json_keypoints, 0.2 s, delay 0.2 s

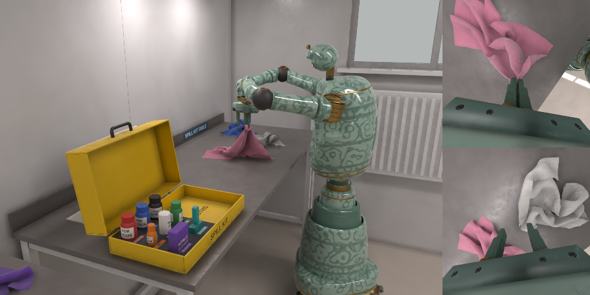R 553 -187 144, 1 0 -100, -79 -62 0, 44. L 475 96 196, 0 -1 -100, -100 2 0, 3. Base. Camera 147 1962 667, 23 -93 -30, -97 -24 -1
{"right": {"points": [551.9, -186.9, 263.7, 578.1, -167.8, 143.8, 527.9, -206.9, 143.5]}, "left": {"points": [474.9, 96.3, 316.0, 463.3, 96.0, 196.1, 485.8, 95.4, 196.0]}, "base": [0.0, 0.0, 0.000]}

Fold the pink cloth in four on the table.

{"right": {"points": [497.1, -141.7, 278.1, 527.6, -127.5, 158.2, 467.4, -156.0, 158.1]}, "left": {"points": [485.1, 109.4, 305.8, 474.6, 109.1, 185.8, 495.4, 108.6, 185.8]}}
